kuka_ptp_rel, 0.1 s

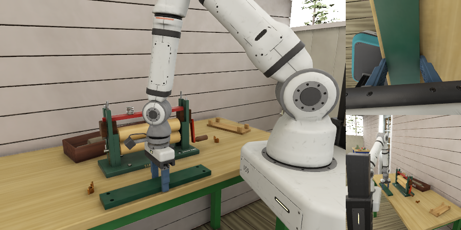R joints 26 37 134 -2 9 -44, 389 -162 15, 0 -1 -100, 35 -94 1, 57. Torso joints 511. Base. Camera 449 494 390, -15 -96 -24, -99 16 -2

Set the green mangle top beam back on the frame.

PTP_REL {A1 0.12, A2 -2.00, A3 0.18, A4 0.31, A5 1.83, A6 -0.43}
GRIP(47.1)
